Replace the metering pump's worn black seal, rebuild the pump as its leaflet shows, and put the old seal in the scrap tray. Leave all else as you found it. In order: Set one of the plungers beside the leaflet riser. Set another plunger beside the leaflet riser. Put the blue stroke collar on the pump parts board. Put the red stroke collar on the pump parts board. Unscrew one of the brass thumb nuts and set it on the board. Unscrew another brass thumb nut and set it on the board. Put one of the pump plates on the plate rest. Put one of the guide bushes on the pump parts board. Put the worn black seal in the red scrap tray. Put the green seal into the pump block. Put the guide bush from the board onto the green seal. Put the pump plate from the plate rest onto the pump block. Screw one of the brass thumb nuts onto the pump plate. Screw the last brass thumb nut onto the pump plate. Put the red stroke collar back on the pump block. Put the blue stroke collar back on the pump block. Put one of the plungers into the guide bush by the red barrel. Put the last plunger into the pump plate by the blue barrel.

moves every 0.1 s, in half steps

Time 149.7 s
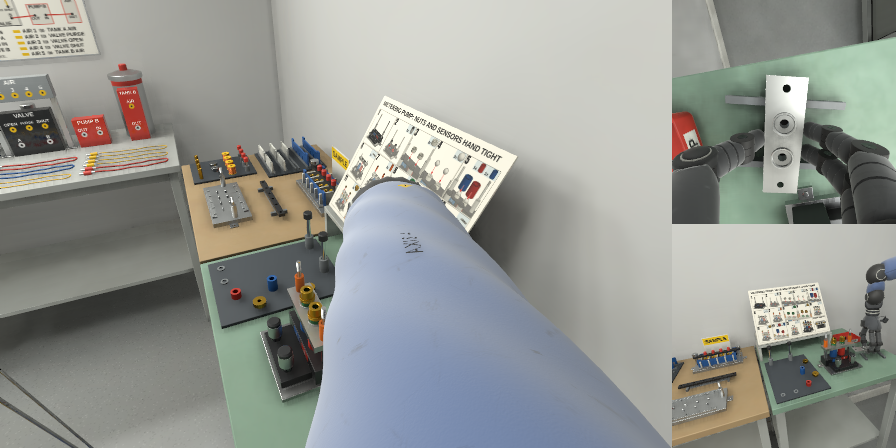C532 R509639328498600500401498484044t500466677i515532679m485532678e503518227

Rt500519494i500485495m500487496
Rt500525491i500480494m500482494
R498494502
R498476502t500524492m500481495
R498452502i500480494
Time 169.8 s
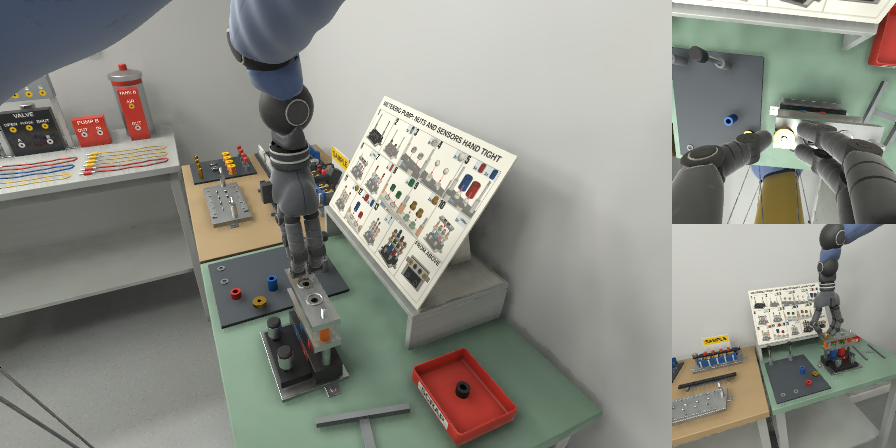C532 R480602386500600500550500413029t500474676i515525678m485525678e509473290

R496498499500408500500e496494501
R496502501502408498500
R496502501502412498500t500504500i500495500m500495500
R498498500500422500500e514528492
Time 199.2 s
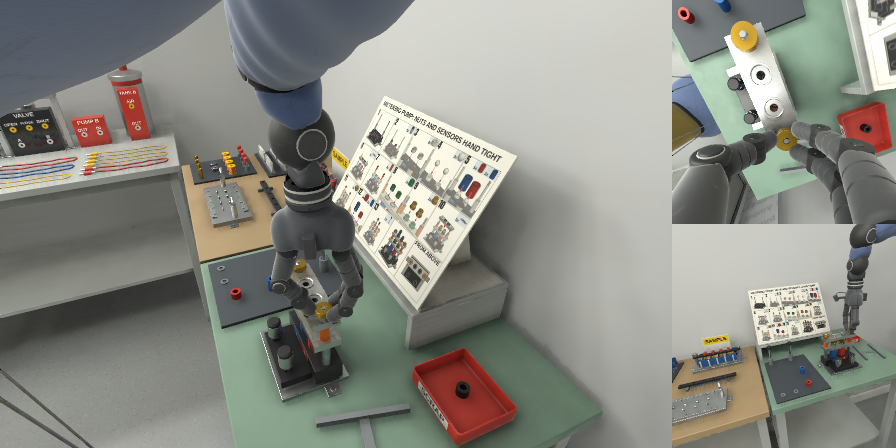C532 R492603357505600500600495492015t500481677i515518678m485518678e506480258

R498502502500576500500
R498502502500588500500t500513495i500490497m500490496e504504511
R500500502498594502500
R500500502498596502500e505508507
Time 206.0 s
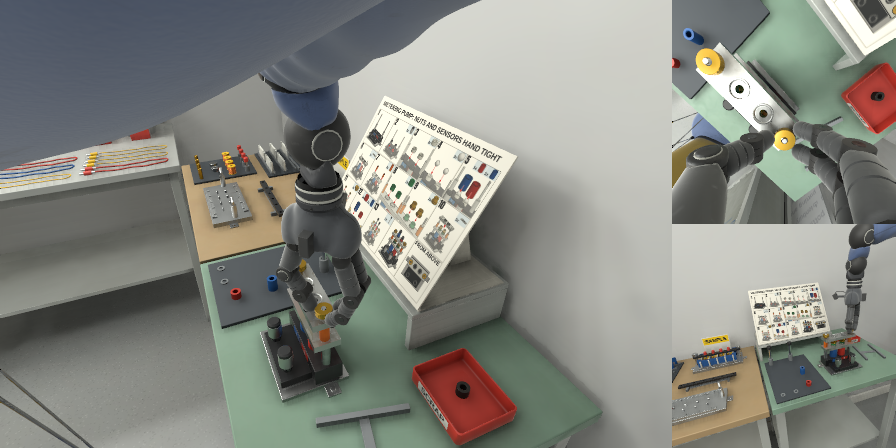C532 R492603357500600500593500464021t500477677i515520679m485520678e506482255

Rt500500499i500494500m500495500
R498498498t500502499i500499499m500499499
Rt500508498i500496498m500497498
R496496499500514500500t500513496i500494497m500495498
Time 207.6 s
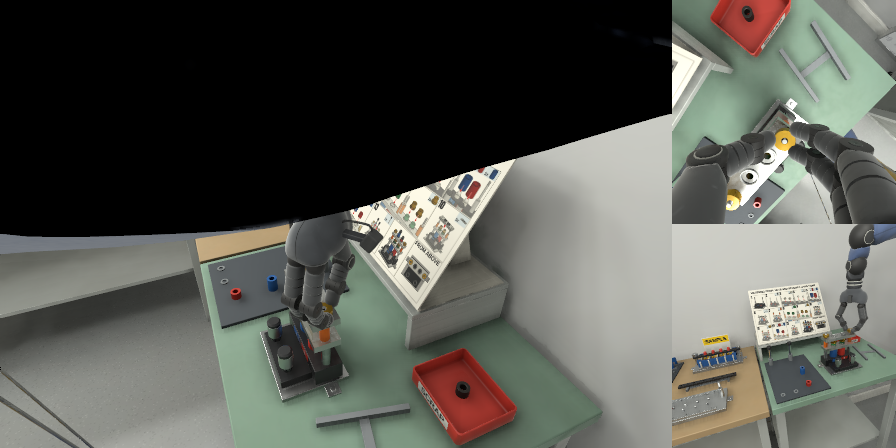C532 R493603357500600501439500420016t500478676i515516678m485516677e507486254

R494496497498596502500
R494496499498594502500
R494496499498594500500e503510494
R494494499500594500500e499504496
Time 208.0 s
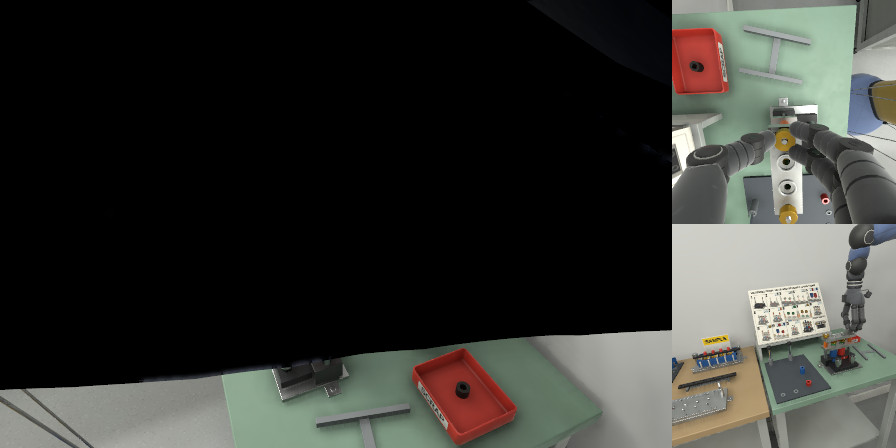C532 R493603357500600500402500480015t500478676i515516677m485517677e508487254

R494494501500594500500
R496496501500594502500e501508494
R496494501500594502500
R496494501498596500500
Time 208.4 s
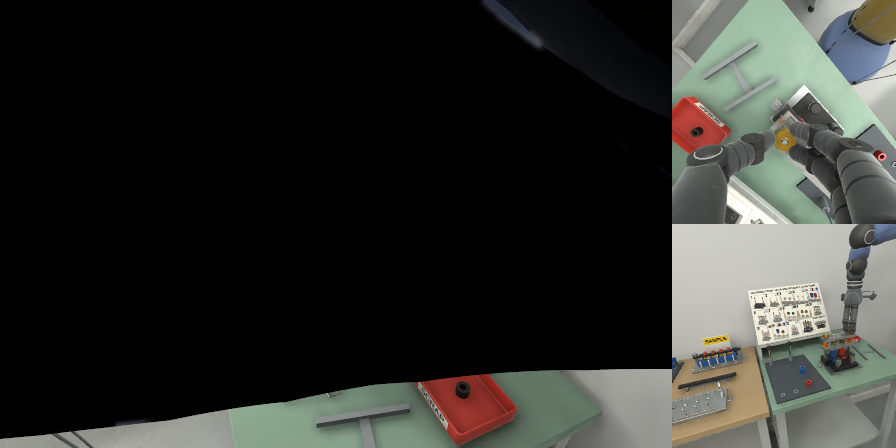C532 R493603357500600500409500541015t500479676i515516678m485517677e508488254

R496494501498594500500e501506494
R496494501500594500500
R496494501500594500500e499508492
R498494502500592500500
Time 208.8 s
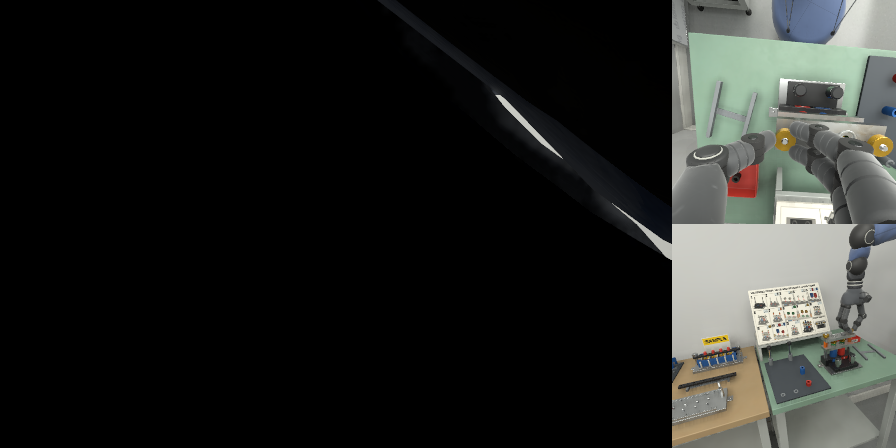C532 R492603357500600500468500595015t500479676i515516678m485517677e508489254

R498494502500592500500e501508494
R498494502500594502500
R498494502500594502500e501510496
R498494500500592500500t500511496i500493497m500494498
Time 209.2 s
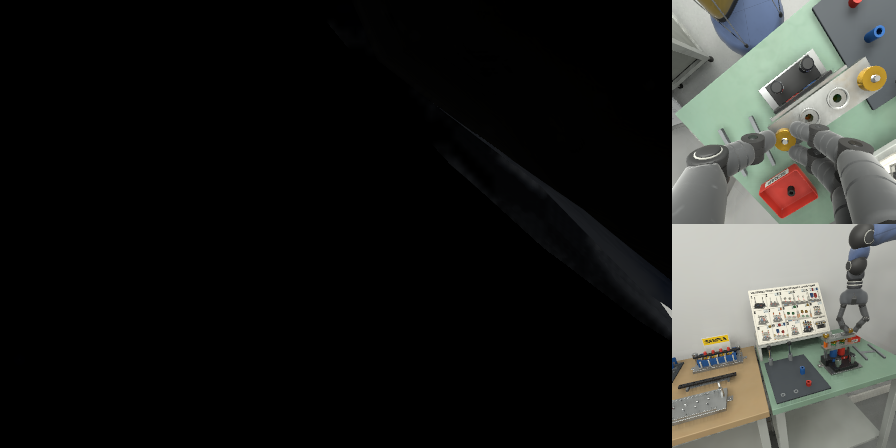C532 R492603357500600500538500592016t500479676i515516678m485517677e508490254

R498494500500582500500t500504499i500498499m500498499e497504493
R498494500500566500500t500499500i500501500m500501500
R498494500500538500500t500498500i500502500m500502500
Rt500497500i500503500m500503500
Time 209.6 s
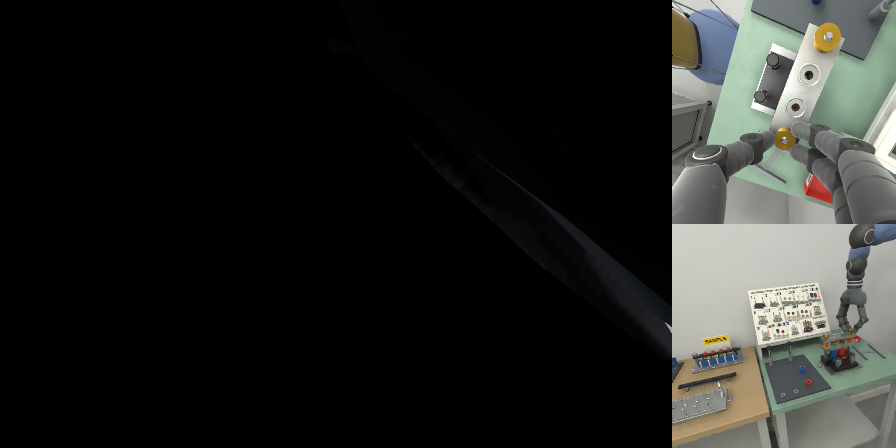C532 R492603357500600500577500564019t500477677i515518678m485519677e508490253

R498498500500502500500t500496500i500503500m500504500
Ri500503500
Rt500499500i500504500m500503500
R498496502500494500500i500504500m500502500
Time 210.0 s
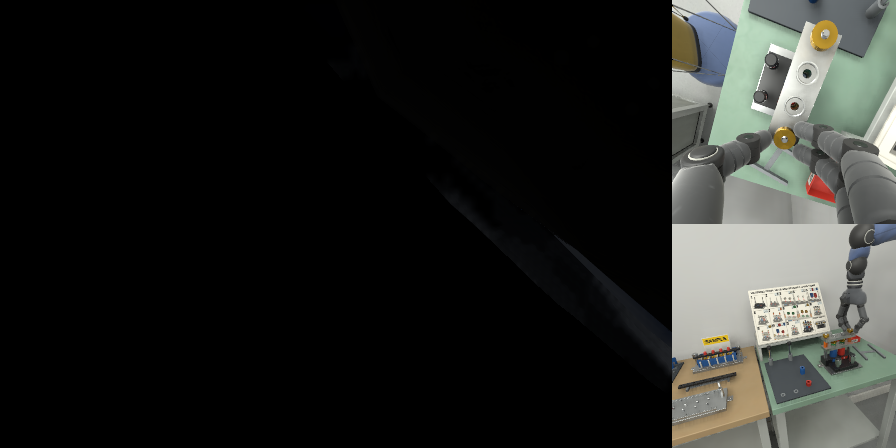C532 R493603357500600500578500563026t500473677i515522678m485522677e508490253

R496494501500470498500m500502501
R496492499500444498500
R496494499500424500500e499498496
R498496500500412500500m500501500
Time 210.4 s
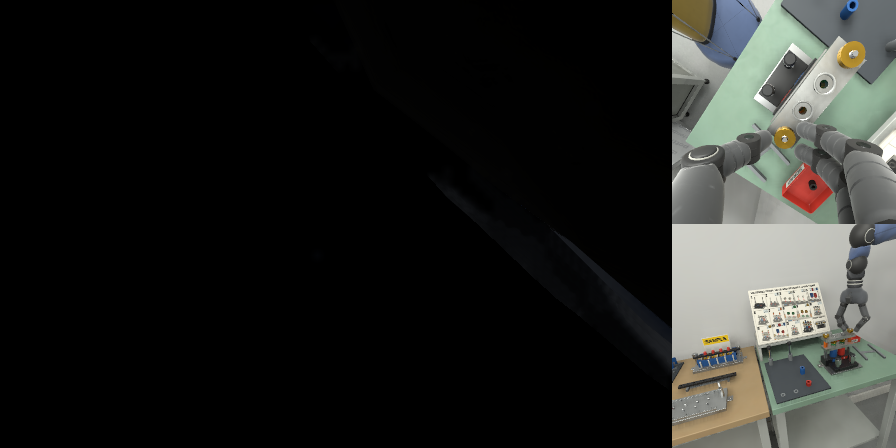C532 R492602357500600500555500583028t500474677i515525678m485524678e508490253

R498496502500408498500e498498498
R496498501500408498500
R496498501500408500500e499498494
R498498500500408500500
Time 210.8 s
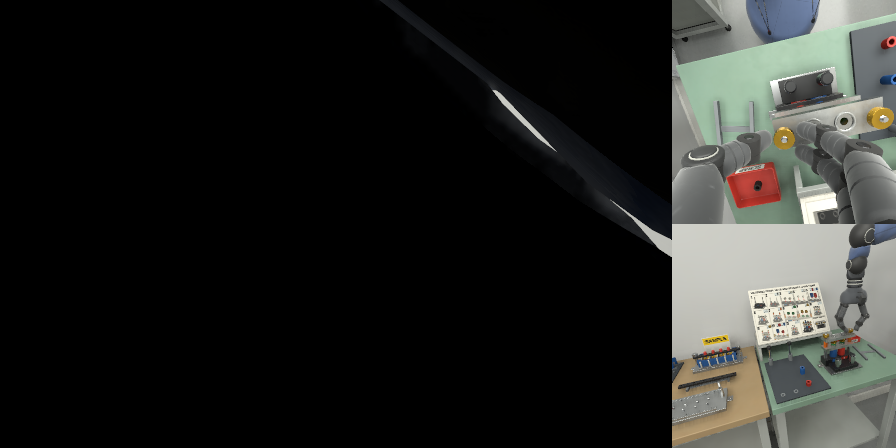C532 R492602357500600500479500598029t500474677i515525678m485525678e508488254

R498496500500406500500
R496498499500406500500e499500496
R496498499500408498500
R496496499500408498500e499498496
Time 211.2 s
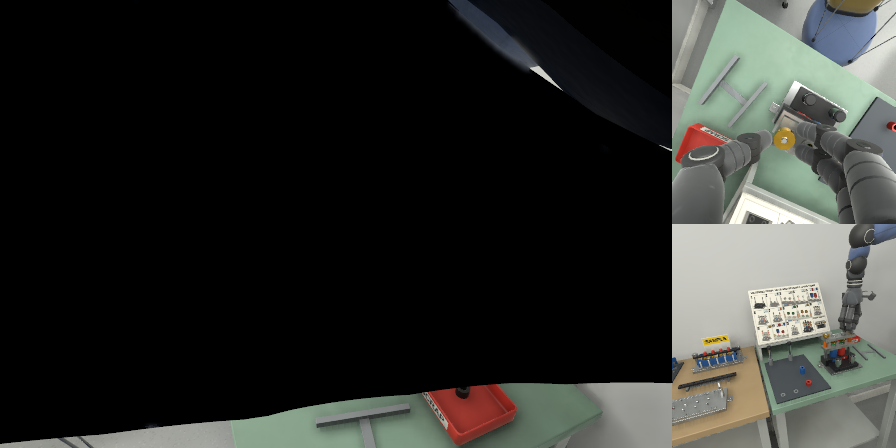C532 R492603357500600500420500560029t500474677i515525678m485525678e508488254

R498496502502408500500
R498496502502408500500e497498493
R498498500500406498500
R496496501500406498500
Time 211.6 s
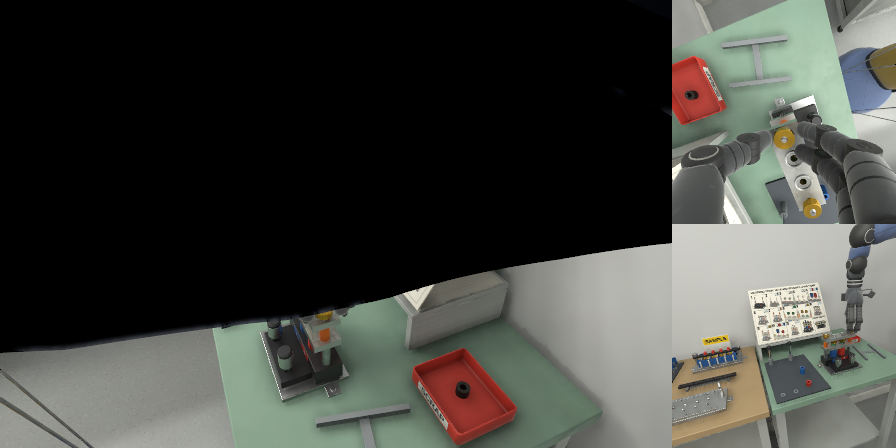C532 R493602357500600500400500492029t500474677i515525678m485525678e507486254

R496498501500408500500e501504496
R498496500500408500500e497494493
R498496500502408498500
R496498499502408498500e497500493
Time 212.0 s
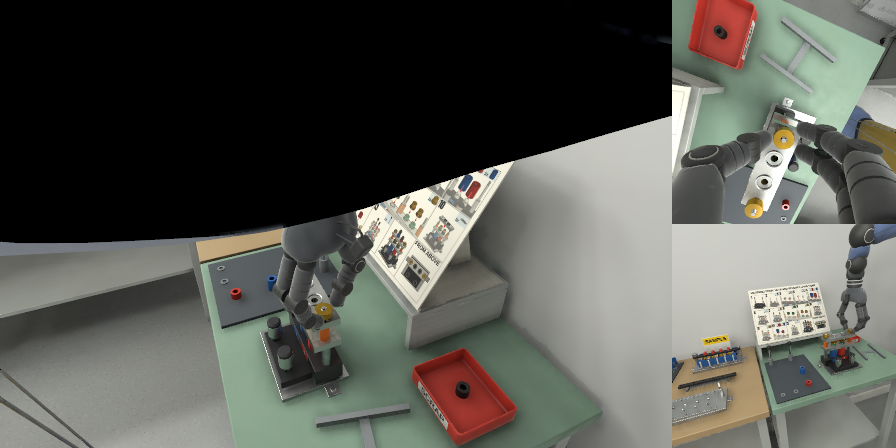C532 R493602357500600500430500429029t500474677i515525678m485525678e507485254

R496498499500408500500
R496496501500406500500
R498496502500406500500e501504496
R498496500502408498500e495494495
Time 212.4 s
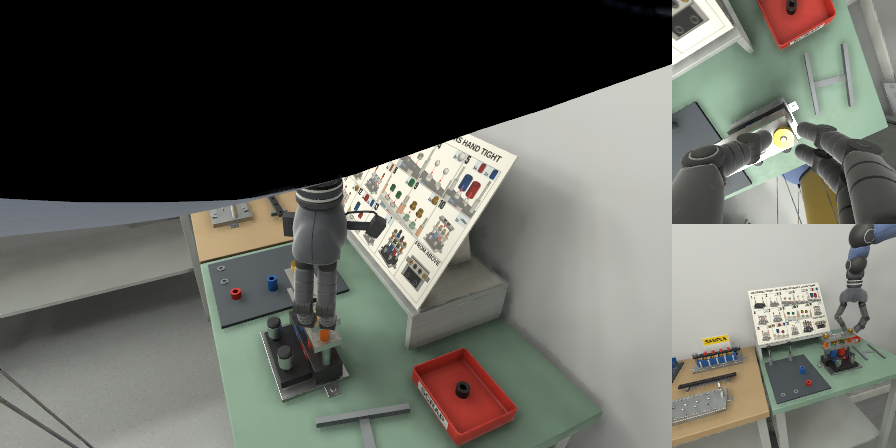C532 R492602357500600500485500401029t500474677i515525678m485525678e507485255

R496496499502408498500
R496498499500408500500
R496500501500408500500e500502498
R498502502500406500500t500501500i500499500m500499500
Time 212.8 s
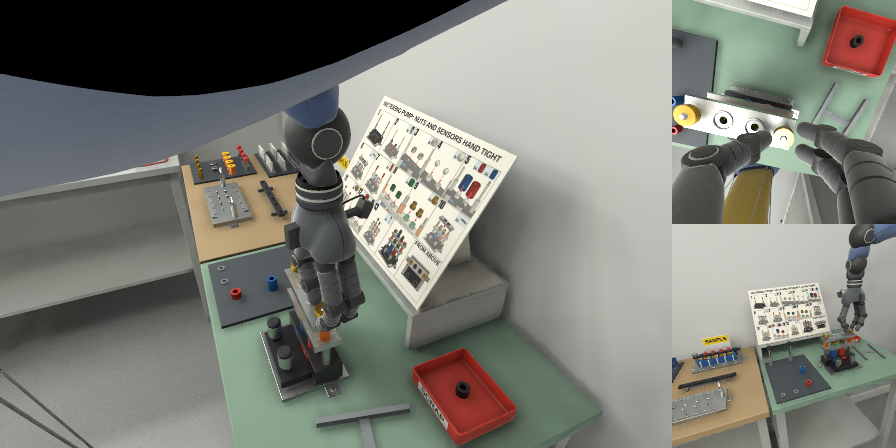C532 R492603357500600500561500421029t500474677i515525678m485525678e506483255

R496500501500414498500t500505500i500495500m500495500e501502496
R496500499502426500500
R496498499500450500500t500505500i500495500m500495500e501504494
R498498500500478500500t500500499i500495500m500495500
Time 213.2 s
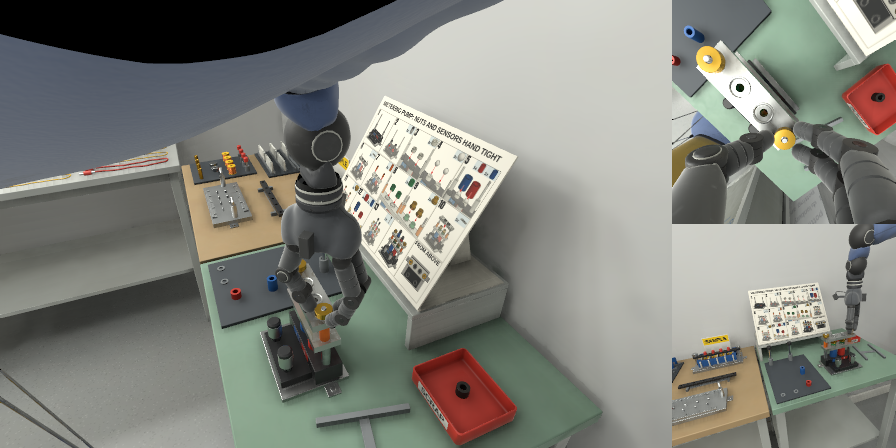C532 R492603357500600500593500464021t500477677i515520678m485521678e506483255

Ri500495500m500495500
Ri500499500m500495500
Rt500505499i500498499m500498499
R496496499500518500500t500511497i500495498m500496498
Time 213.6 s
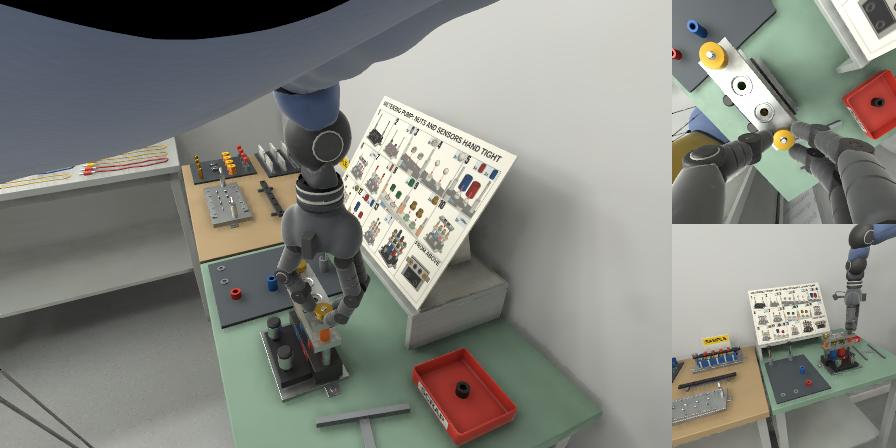C532 R493603357500600500594500466019t500476676i515518678m485517678e506483255

R496496499500546500500t500515495i500491496m500493496e499504496
R498496500500570500500t500515495m500492497
R498496500498586500500i500490496m500492497
R498496500498592500500e503510496
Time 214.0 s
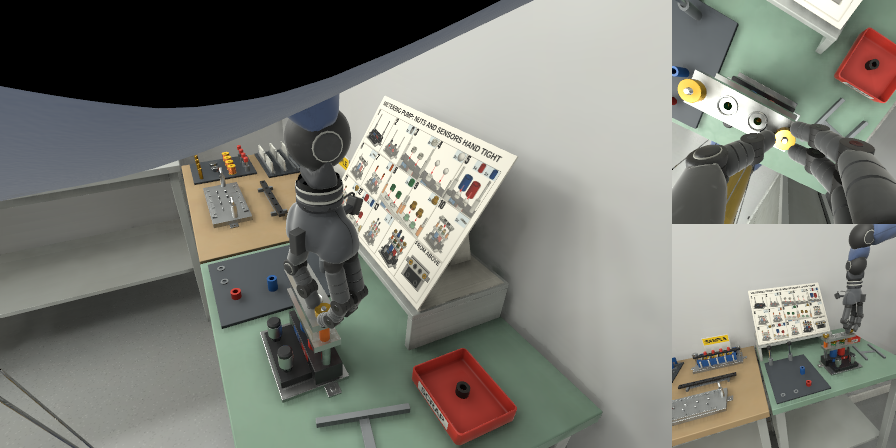C532 R492603357499600500568500426016t500478676i515517677m485516677e507484255

R498496500500594500500i500491497e499504494
R496496497500594500500
R496496497498594500500
R498496498498594500500e501508496
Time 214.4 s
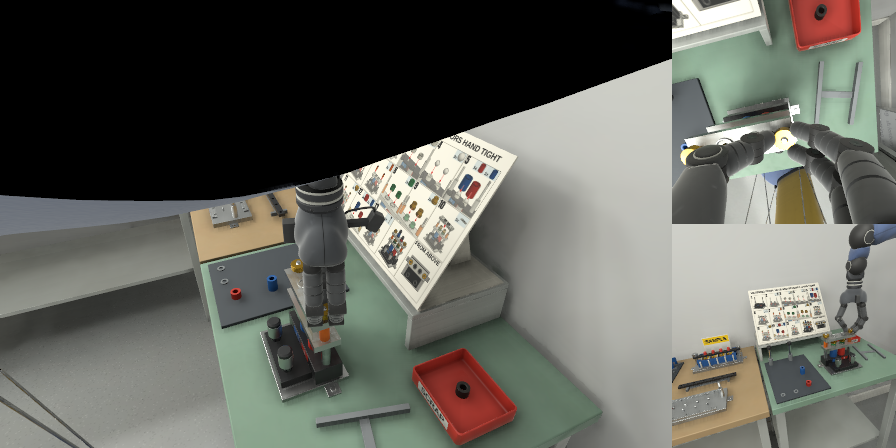C532 R492603357500600500503500400016t500478676i515516677m485515677e507485255

R496496499498594500500
R496496499498594500500e503510494
R496496497500594500500e499508492
R496496497500594500500
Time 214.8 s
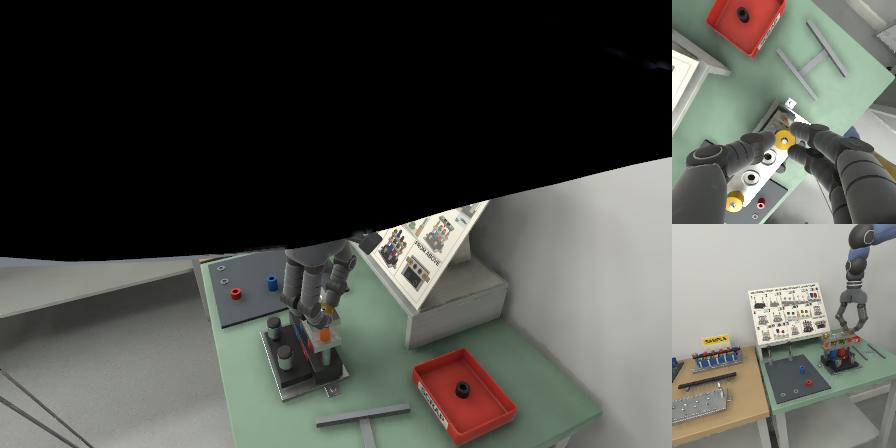C532 R493603357500600500436500423016t500478676i515516677m485516677e507486254

R496496499498594500500e503510492
R496496499498594500500
R496496499498594500500e503508496
R496496499500594502500
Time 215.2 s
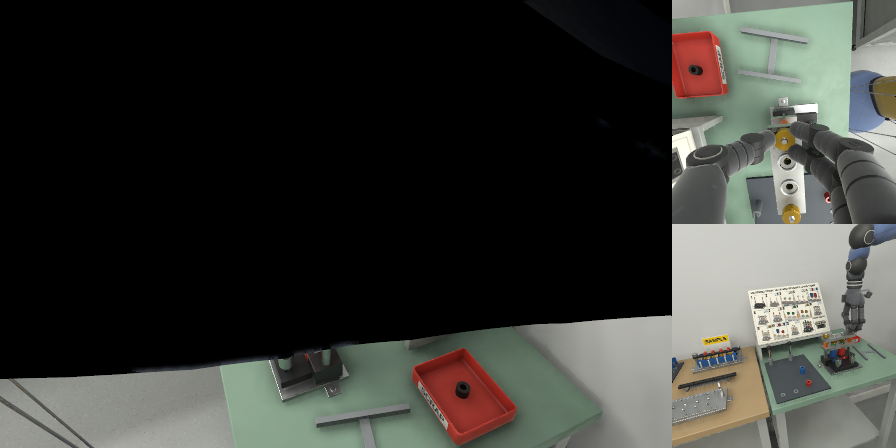C532 R493603357500600500401500484015t500478676i515516678m485516677e508487254

R496496499500594500500e499506494
R496496499498594500500
R494494501498594500500e503506494
R496496501500594500500
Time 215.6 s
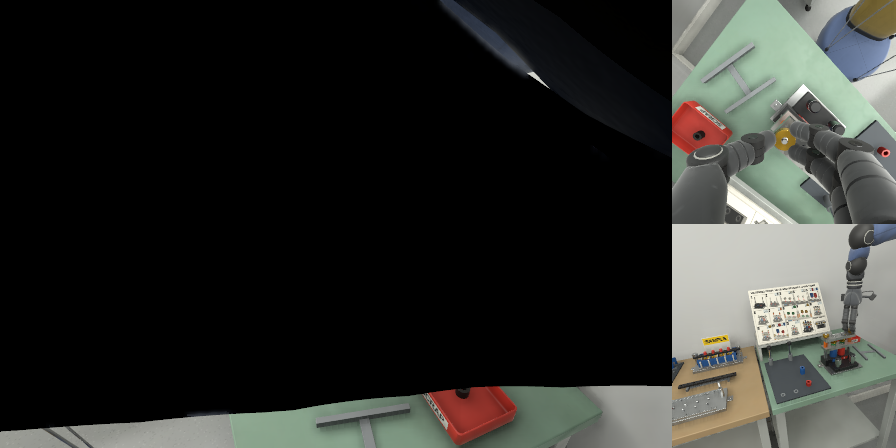C532 R493603357500600500415500553015t500479676i515516678m485516677e508488254

R496496499500592500500e501508492
R496494499500592502500
R496496501500594502500e499506494
R496496501500594500500
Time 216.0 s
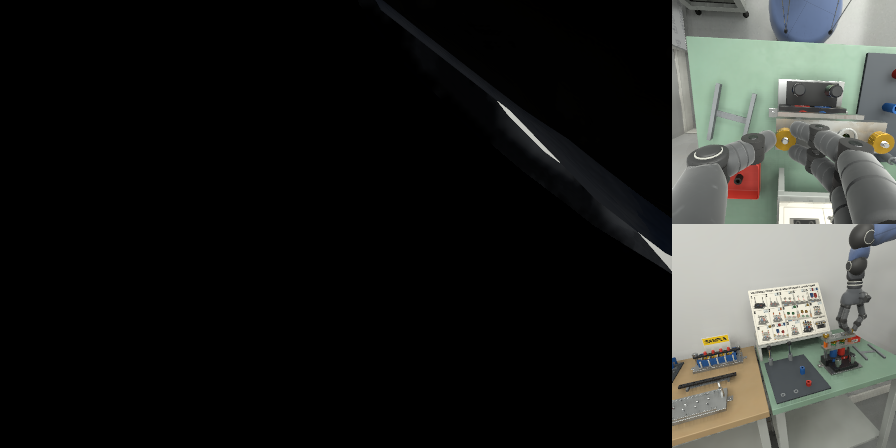C532 R493603357500600500472500596015t500479676i515517678m485517678e508489254

R496494501498592500500
R498496502500592500500e501508496
R498496502500592500500
R498494500500590500500t500508497i500494498m500494498
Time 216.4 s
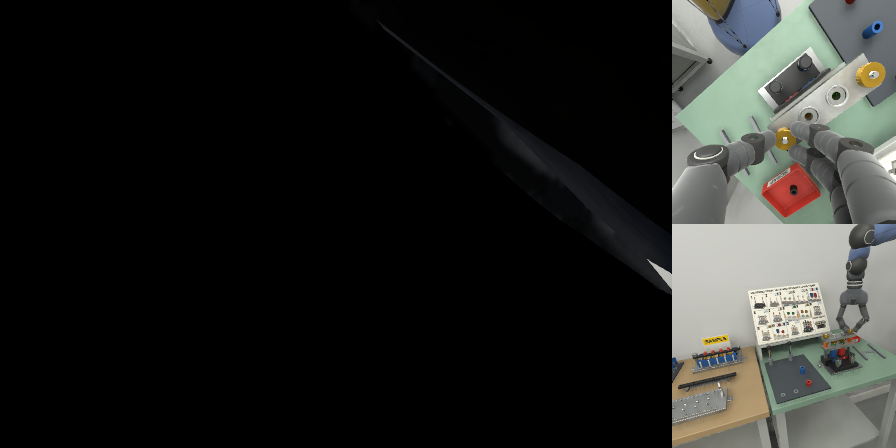C532 R492603357500600500541500591015t500479676i515517678m485517678e508490254

R498496500500580500500t500502500i500498500m500499500e499508492
R498496500500562500500t500499500i500501500m500501500
R498496500500534500500t500498500i500502500m500503500
R498496500t500497499i500504499m500504499
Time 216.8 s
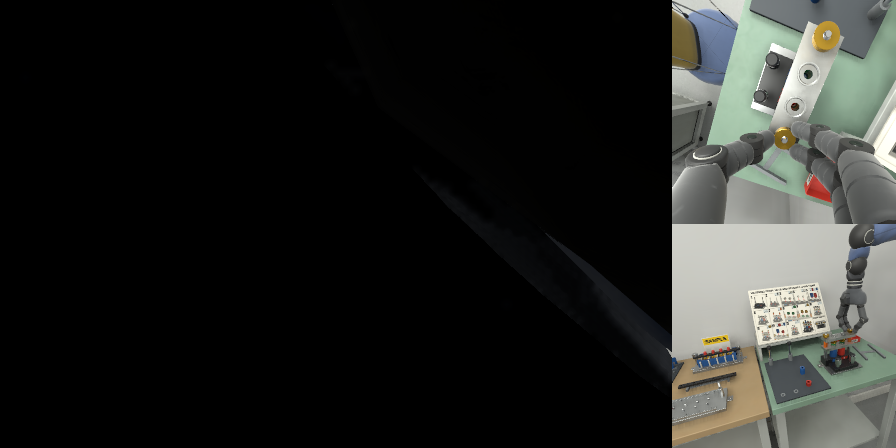C532 R492603357500600500578500563019t500477677i515518678m485518678e508490254

Rt500496500i500506500m500506500
Rt500496500i500506500
Rt500499500m500504501
hold
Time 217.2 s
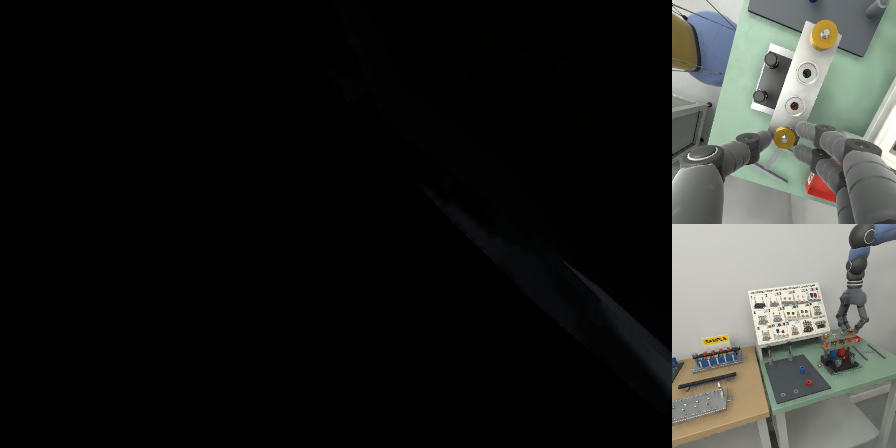C532 R493603357500600500578500563029t500473677i515525678m485524678e508490253

R496498501
hold
hold
R496494499500472500500
R496492499500440500500e497496493
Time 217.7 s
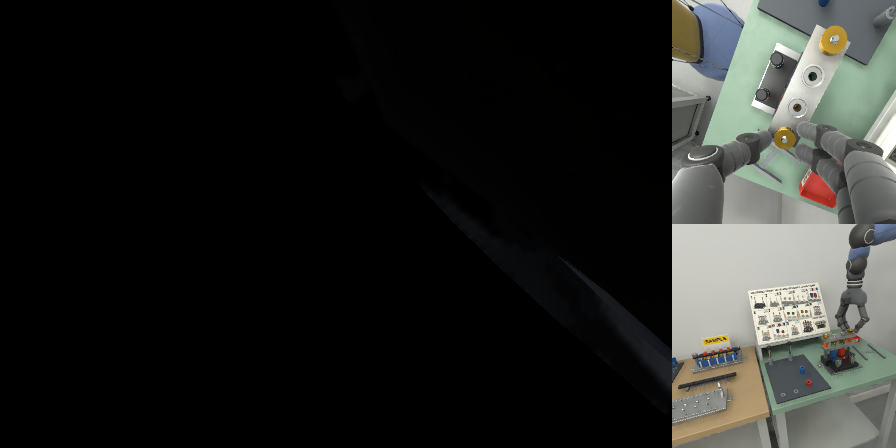C532 R492603357500600500567500574029t500473676i515525678m485524678e509491254

R496492499500422500500e497494493
R496494501500412498500e499498494
R498498502500408498500
R498498502500408500500e501504496
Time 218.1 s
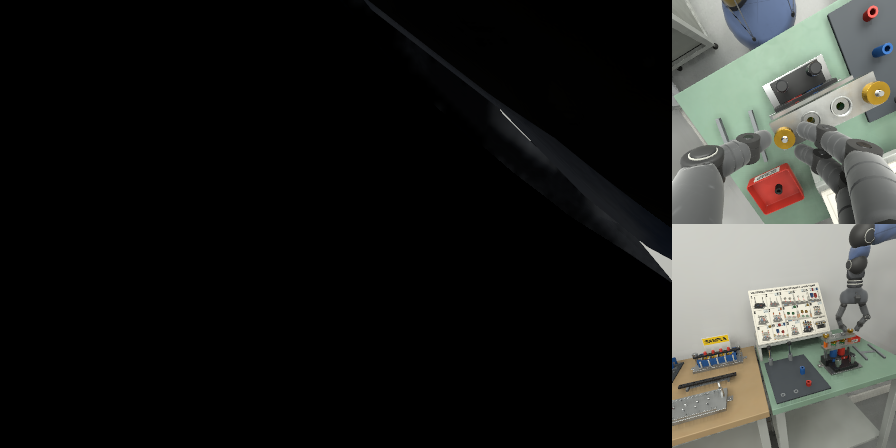C532 R492602357500600500506500600029t500473676i515525678m485524678e508489254

R496498499500408500500
R496496499500406500500e499498496
R496496501500406500500
R498496502502408498500e496498497
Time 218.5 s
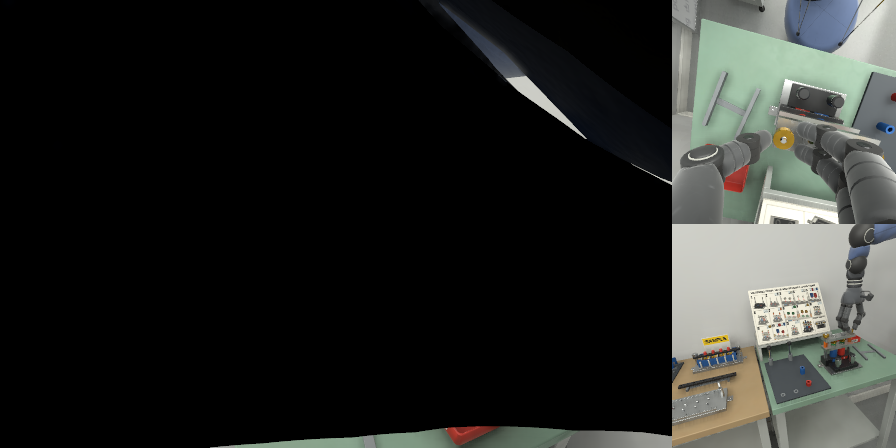C532 R492602357500600500439500579029t500473676i515525678m485525678e508488254

R498498500502408498500
R498498500500408500500
R496498499500408500500e498500498
R496498499500406498500
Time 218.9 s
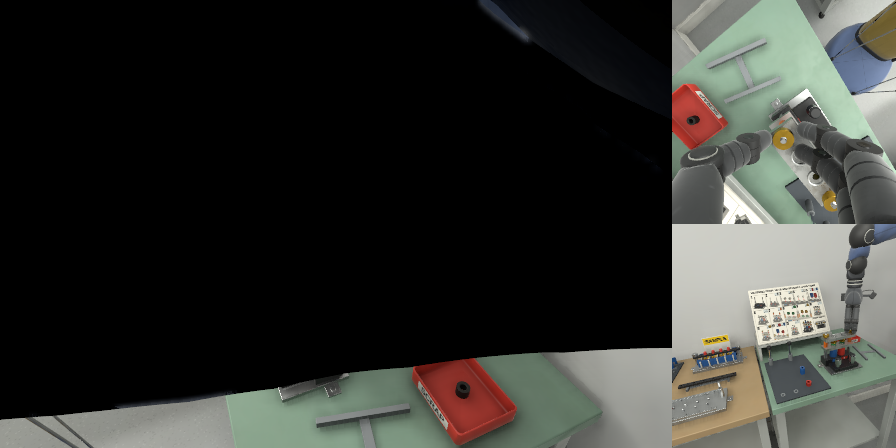C532 R492603357500600500402500519029t500473676i515525678m485525678e508487254

R496496501502406498500e497498493
R498496502500408500500
R498496500500408500500
R496498499500408500500e499502494
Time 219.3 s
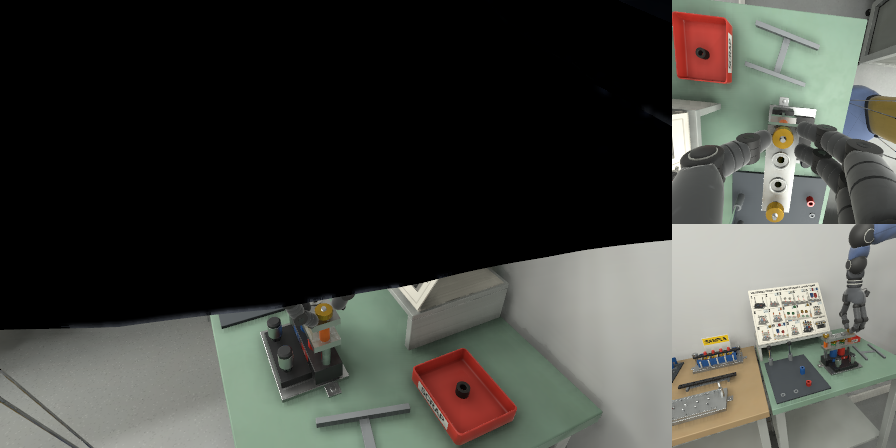C532 R492602357499600500413499450029t500473676i515525678m485525678e507486254

R496498499502408498500
R496496501502406498500e497496495
R498496502500406500500
R498496502500408500500
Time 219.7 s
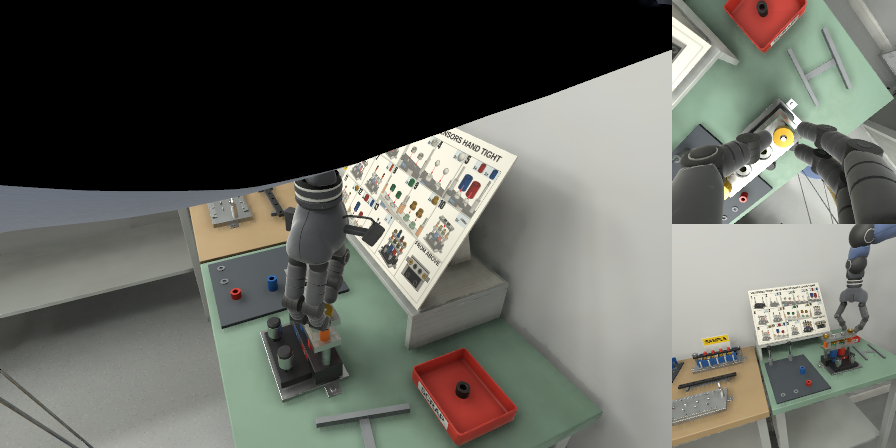C532 R492602357500600500468500405029t500473676i515525678m485525678e507485255

R496498499502408498500e497502495
R496498499502406498500
R496496499500408500500e499498494
R498498500500408500500
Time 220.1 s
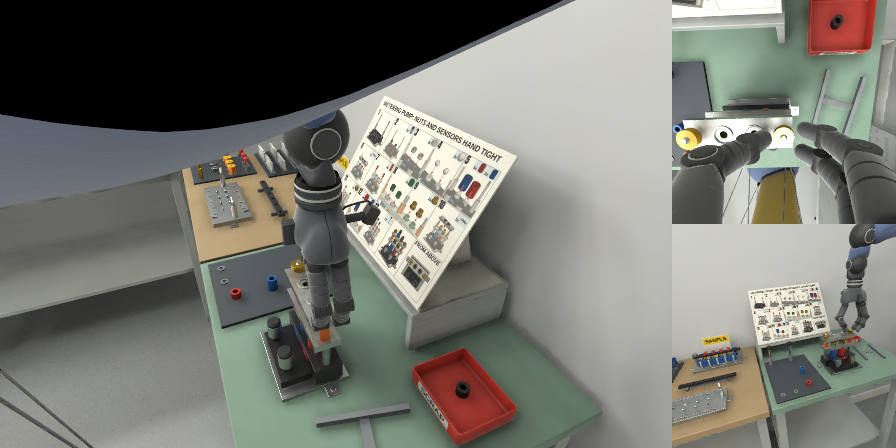C532 R492602357500600500538500407029t500473676i515525678m485525678e507484255

R498500502500408498500e501502496
R496502501500408500500i500499500m500499500
R496500499500414500500t500505500i500495500m500495500e499500496
R498498500502424500500
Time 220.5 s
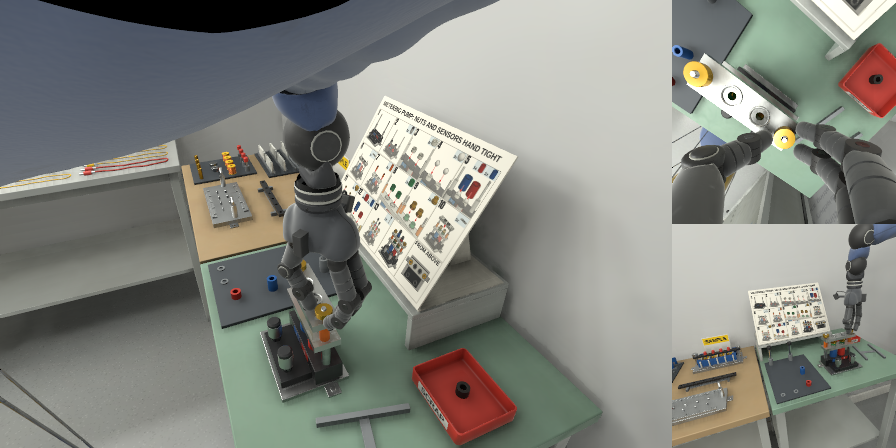C532 R492603357500600500588500452024t500476676i515523678m485522678e506483256

R498496502502450500500t500505500i500495500m500495500
R496498499500480500500t500499500i500495500m500495500
Rt500499500i500495500m500495500
Ri500499500m500495500
Rt500502499i500498499m500499499
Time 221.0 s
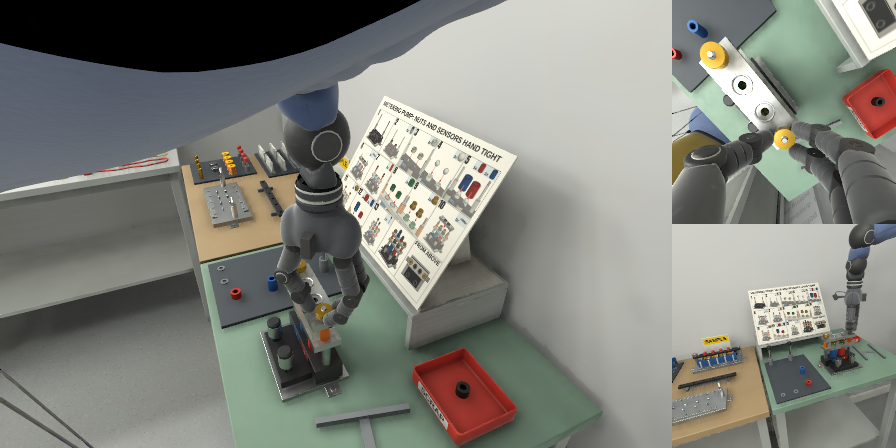C532 R492603357500600500594500466020t500476677i515519679m485517679e506483255

R496498501500518500500t500510497i500493497m500494497e501500496
R496498501500546500500t500515495i500488496m500490496
R496496499500570500500i500489496
R498496500498584500500t500513495i500489496m500489496e501510494
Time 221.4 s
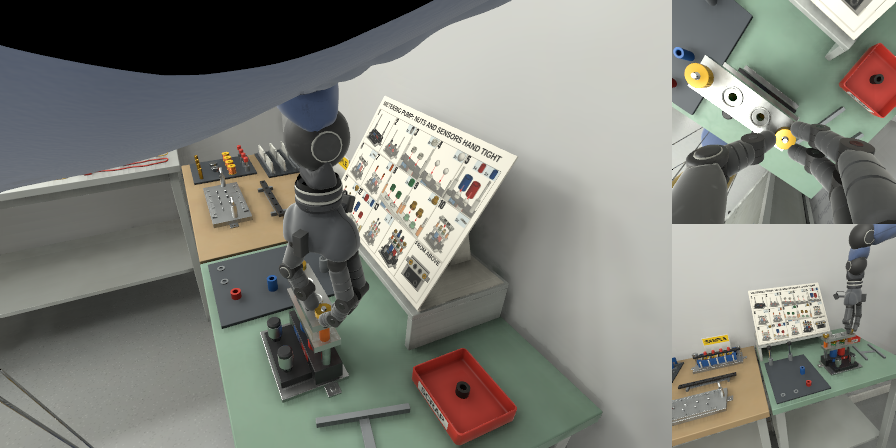C532 R492603357499600500579501438015t500479676i515517678m485516678e507484255

R498496500498590500500t500515494i500487495m500488495
R496496499498592500500t500517493i500486495m500487495e501506492
R496496499500594500500t500518493
R496496499500594500500e501508494
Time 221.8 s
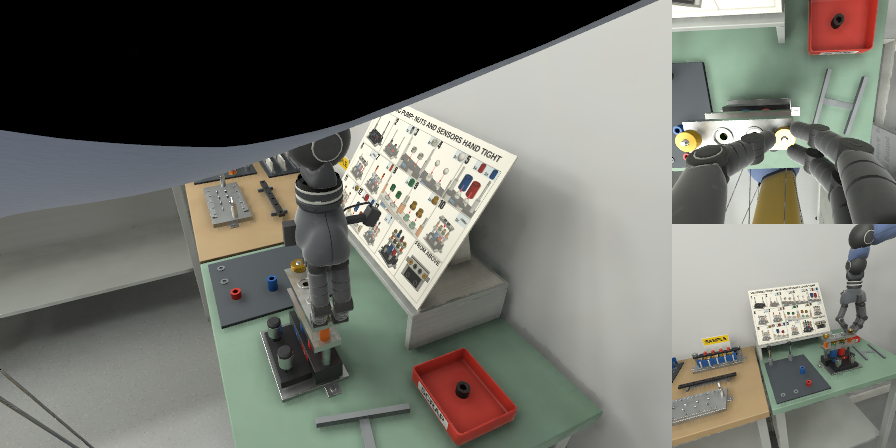C532 R492603357499600500520500402015t500479676i515517678m485515677e507485255

R496496497498594500500
R496496497498594500500
R496498497498592500500e501508494
R496496497498592500500
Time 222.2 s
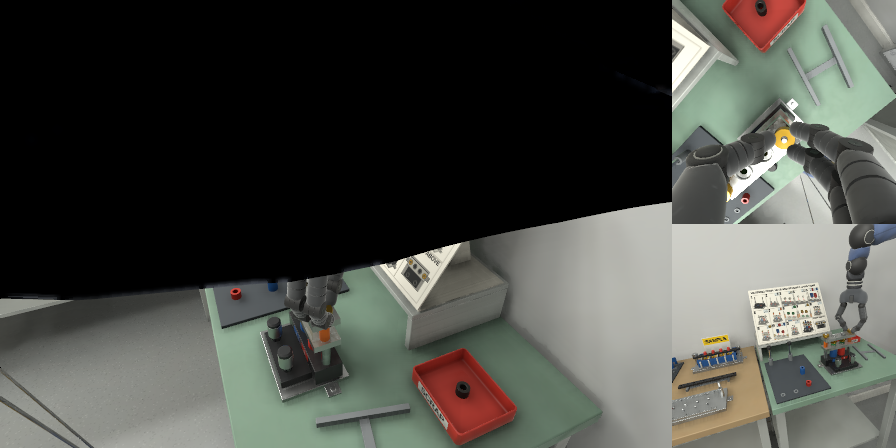C532 R492603357500600500458500409015t500478676i515516678m485514677e507486254

R496496497498592500500e501508496
R496498497498592500500
R494496497498594502500e503510496
R494496497500594502500
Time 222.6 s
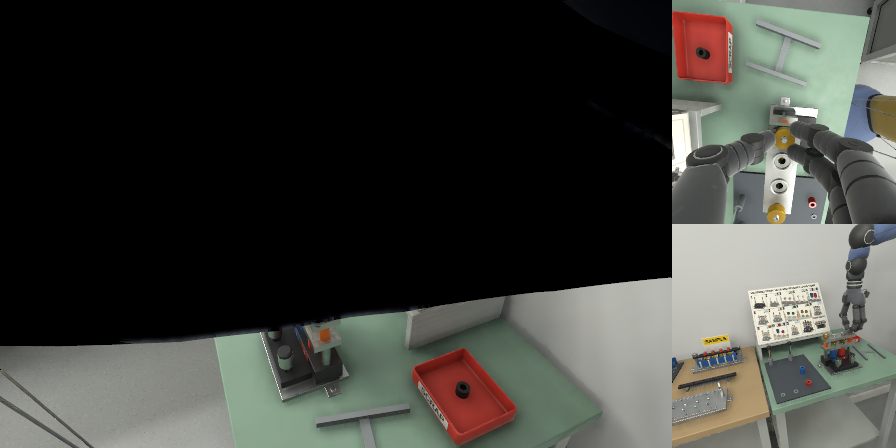C532 R493603357500600500409500458015t500478676i515516678m485514677e508487254

R494496497500592500500e499506494
R494496499498592500500
R494496499498594502500e502506498
R494496499500594502500
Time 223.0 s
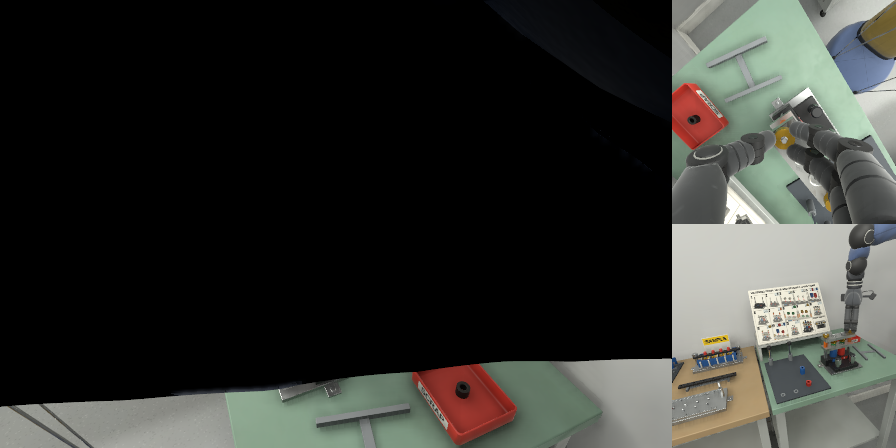C532 R493603357500600500407500537014t500478676i515516678m485515678e508487254

R494496499500592502500e501512496
R494496499498592502500
R494496499498594500500e501504494
R494496499500594500500
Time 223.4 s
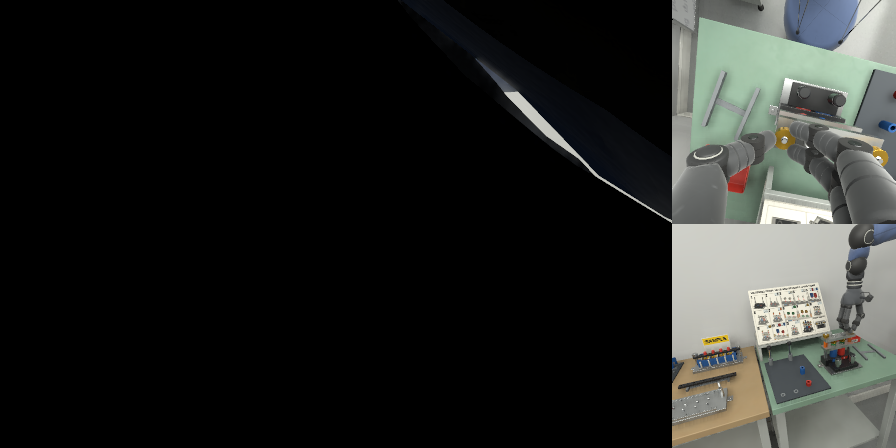C532 R493603357500600500455500589014t500479676i515516678m485515678e508488254

R494496499500592502500e499508492
R494496499500592502500
R496496501500592500500
R496498501500594500500i500488495m500485494e501510494
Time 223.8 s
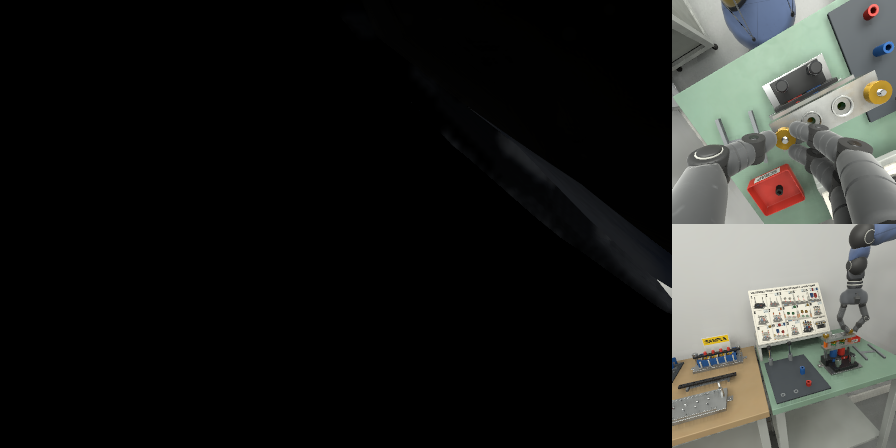C532 R492603357500600500524500597014t500480676i515515678m485517678e508490254

R496498501500592500500t500514494i500490496m500486494
R498498500500580500500t500516493i500489495m500484493
R498500500500562502500e499506492
R498502500500534500500t500514495i500492497m500486495
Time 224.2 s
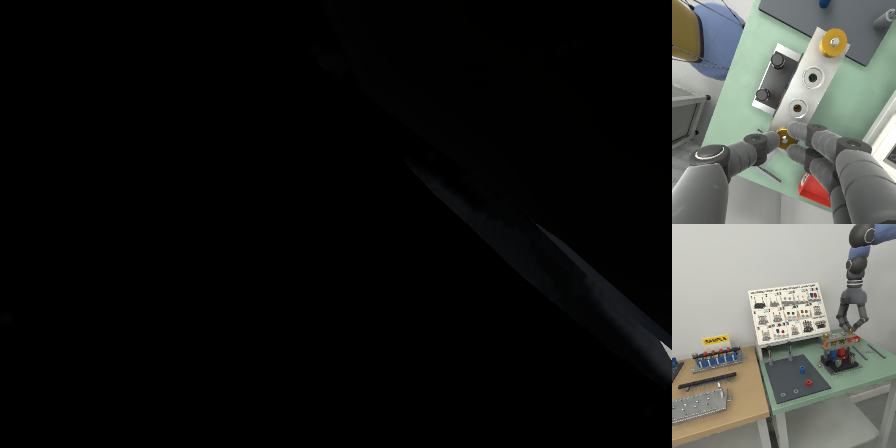C532 R492602357500600500575500567003t500488672i515512676m485514677e508490254

Rt500504500i500494498m500491497
hold
Rt500505498i500493497m500490496
Rt500504498
Rt500499501i500499499m500496499
Rt500491503i500508501m500505500
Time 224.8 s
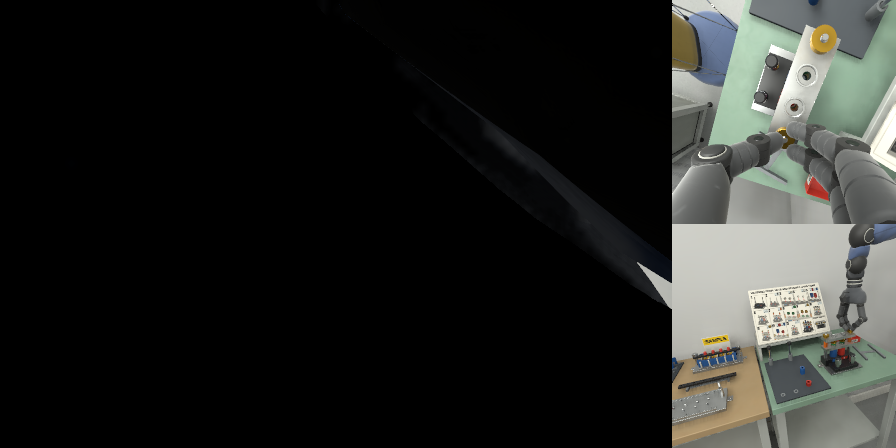C532 R492602357500600500577500563003t500488672i515512677m485514677e508489254

Rt500486504i500513501m500510501
Rt500484505i500514502m500511501
R496504497500500500500t500482505
Rt500481506i500503501m500503501
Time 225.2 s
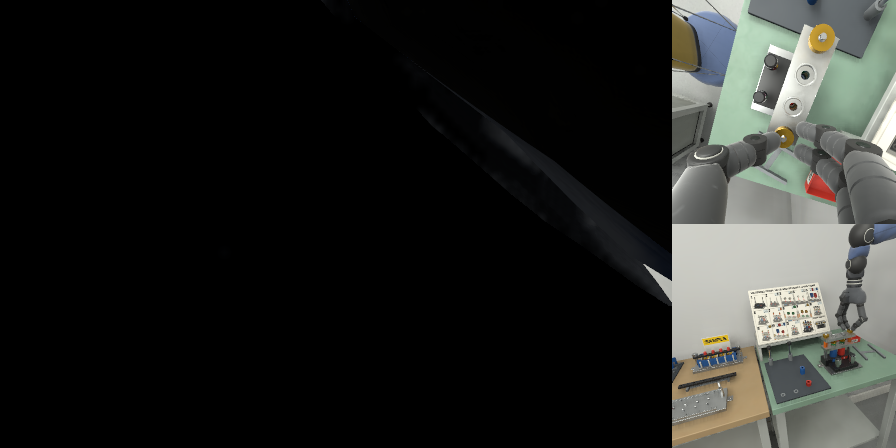C532 R492602357500600500578500563023t500479675i515525678m485525678e508489254

Rt500485504
Rt500499500i500499500
Rt500505499m500499500
Rt500507499
